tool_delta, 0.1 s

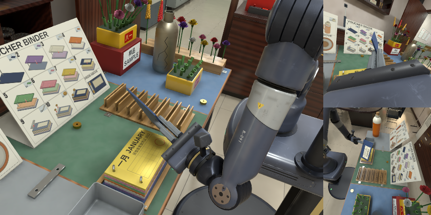R 45 416 522, -65 -10 75, 66 -56 50, 3. Base. Camera 621, 7 58 81, 99 -11 0

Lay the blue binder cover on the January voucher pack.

R491478496512508474497 B500500500
